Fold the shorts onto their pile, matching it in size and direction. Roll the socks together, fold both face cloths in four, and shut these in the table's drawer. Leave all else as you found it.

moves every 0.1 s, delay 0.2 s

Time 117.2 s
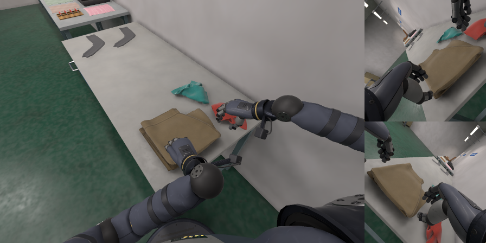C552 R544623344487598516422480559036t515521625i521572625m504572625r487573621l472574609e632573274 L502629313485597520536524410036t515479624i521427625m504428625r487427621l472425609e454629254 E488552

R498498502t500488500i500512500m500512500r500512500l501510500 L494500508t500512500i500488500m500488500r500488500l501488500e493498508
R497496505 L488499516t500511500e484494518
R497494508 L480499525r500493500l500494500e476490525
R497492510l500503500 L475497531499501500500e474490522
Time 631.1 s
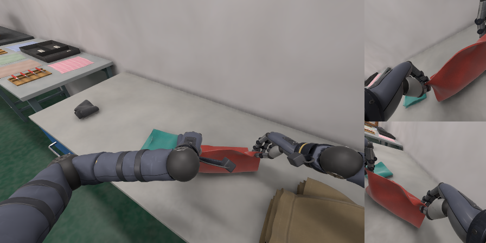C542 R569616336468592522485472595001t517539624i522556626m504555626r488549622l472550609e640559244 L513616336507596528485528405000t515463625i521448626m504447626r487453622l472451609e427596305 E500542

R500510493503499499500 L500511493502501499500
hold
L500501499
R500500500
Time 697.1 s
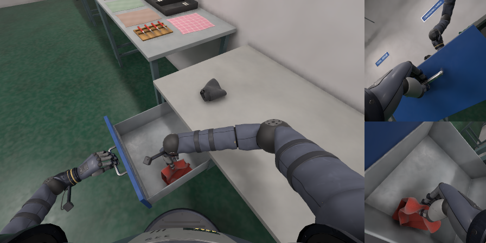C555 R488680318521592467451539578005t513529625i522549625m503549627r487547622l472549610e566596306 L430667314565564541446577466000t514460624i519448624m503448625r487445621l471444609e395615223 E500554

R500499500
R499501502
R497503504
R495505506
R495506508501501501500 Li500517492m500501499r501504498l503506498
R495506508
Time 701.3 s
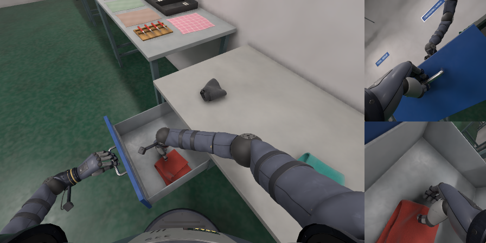C555 R477691335518594471450535579046t515517624i521578625m504577625r487577622l472580609e549604300 L430667314565564541446577466000t515459624i523448624m504448625r487445621l473444609e395615223 E500554

R501477499
R502472498 Lt506463479
R503469496
R503466496
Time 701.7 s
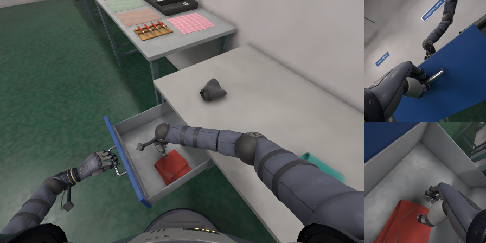C555 R478682335518594471450534579045t515517624i521577625m504577625r487577622l472580609e552604301 L430667314565564541446577466000t515459624i523448625m504448625r487445621l473444609e395615223 E500554

R503466496
R502470496 Li496514493
R502483497
R501495498 Li498515492
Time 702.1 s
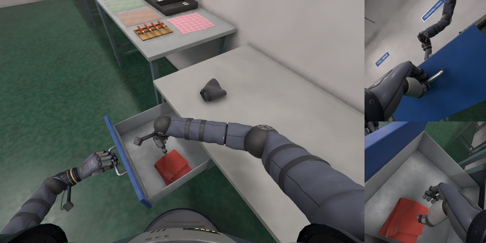C555 R479668333518594471450534580045t515517624i521576625m504577625r487577622l472580609e558600304 L430667314565564541446577466000t515459624i523448625m504448625r487445621l473444609e395615223 E500554

Lt507464480i501518492
Li502518492
R501500499t500505500i500495500m500494500r500494500l500494500 L499496498i501517492
R502501497501500501500i500490500m500490500l500490500e503498501 L498496496i498514493
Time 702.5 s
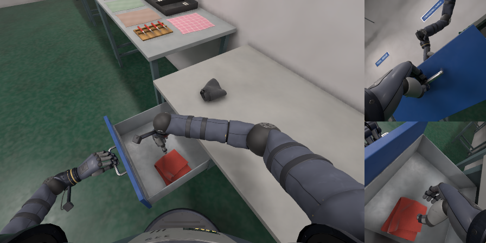C555 R479666333518594471450534579045t515517624i521576625m504577625r487577622l472580609e560599305 L430667314565564541446577466000t515459624i521448624m504448625r487445621l472444609e395615223 E500554

R503502495t500505500i500496500m500495500r500494500l500495500 L496496495498499500500t505463479
R504502495502499501500t500504500i500496500m500495500r500495500l500495500 L495496495i499515493
R504502494t500504500i500498500 L496497494i496512494r501503499l501506498
R503502495501500501500t500504500 L496497494
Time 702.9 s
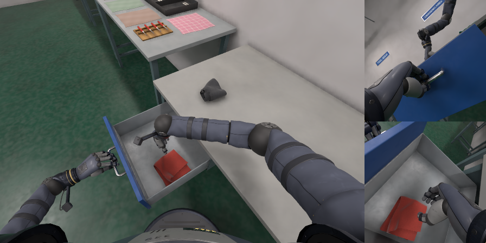C555 R479667332518594472450533580033t515521624i521569625m504569625r487571622l472572609e561598305 L429667314564564541446576465000t516460624i524448624m504448625r487445621l473444609e395615223 E500554

R503502496502500501500t500504499 L495496494
R504502495502500501500t500509498i500496499m500497499 L495496494i496514493r500504498
R504502494501500501500t500503499i500499500m500499500 L494496495i497515493
R503502494501499501500t501507498i500497499m500498499 L494496495
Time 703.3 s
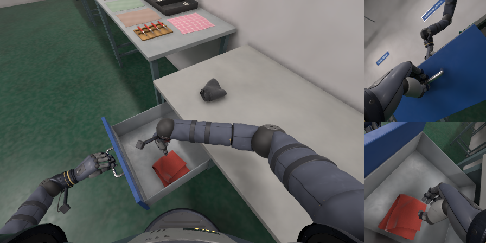C555 R481668330517595474449531580026t515526624i521567625m504567625r487568622l472569609e563600304 L427667312564565541446576465000t515459624i523447624m504448625r488445621l472444609e394615222 E500554

R503503495502499501500t500496501i500502501m500502500 L494496496i500517492l503507497
R503503496 L494496496
R503502496501500501500i500502501m500502501 L494496496t507464480i499515493
R504502495501500501500 L495496495i496513494l502506498e500499497
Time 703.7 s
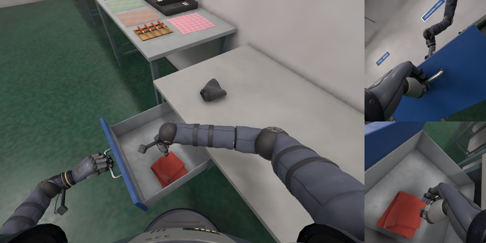C555 R482669328515596477447528580021t515530623i521566625m504566625r487568622l472569609e566601303 L425667311564565541445576465000t514460624i522448624m504448625r487445621l472444609e394614222 E500554

R504502495502500501500 L495496495e501500496
R503502495502500501500 L495496496i500516492l503506498e500500497
R503503495501500501500 L495496495r501504499e500499497
R503503495501500501500 L494496495e499498497
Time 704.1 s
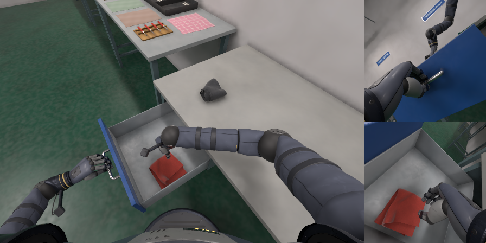C555 R483671327514597479447526581025t515527624i521567625m504567625r487568622l472569609e568602302 L423668310564565541445576465000t514460624i520448624m504448625r487445621l472444609e394614221 E500554

R504502495502499501500 L494496496i503518492l503506498
R504502495502499501500 L494496496
R504502495501500501500 L494496496i502517492r501504498
R503503495501500501500 L494496495
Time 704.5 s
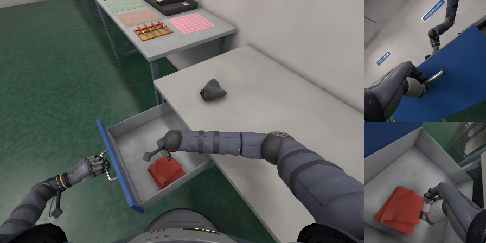C555 R484672325513597480446523581025t515527624i521567625m504567625r487568622l472569609e570603301 L422668309564565541446576465000t514460624i517448624m504448625r487445621l472444609e395614221 E500554

R503503495502500501500 L495496495i500515493
R503502495502500501500 L495496495i498514493
R504502495 L495496494i496511495l501505498
R504502495501499501500 L495496494
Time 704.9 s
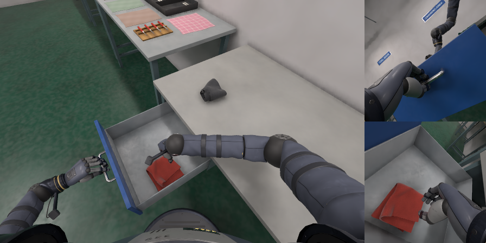C555 R486674323512598483446521581025t515527624i521567625m504567625r487568622l472569609e572604299 L420668308564565541446576465000t516460624i526449624m504448625r488446621l473444608e394614220 E500554

R503502495502499501500 L494496495t507463479i499515493
R503502495502500501500 L494495496
R504503495501500501500 L495495495i497513494
R504502495501500501500 L495496494i493510495r500503499
